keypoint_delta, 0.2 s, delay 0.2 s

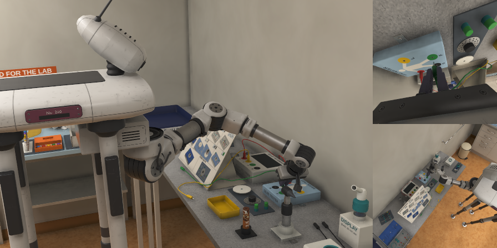R 371 745 1578, -16 75 64, -97 -1 -24, 11. Base. Camera 836, -1 29 96, 100 3 0

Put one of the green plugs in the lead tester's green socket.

R500504501488501497510501503
